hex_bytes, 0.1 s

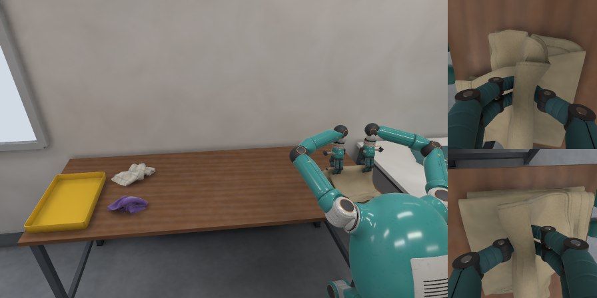R 793 946 1341, 1 99 -14, 10 -14 -98, 6, tips 0 -10 142, 12 12 146, -12 14 147. L 618 946 1320, 2 99 -13, -11 13 99, 11, tips 0 16 144, 12 -12 146, -12 -12 146. Base. Camera 1877, 0 52 85, 100 0 0

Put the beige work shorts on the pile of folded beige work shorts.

8097AD83B7BF804800FFF80080080080080080080080080080484884184180E801FFF800800800800800800800800800800800800
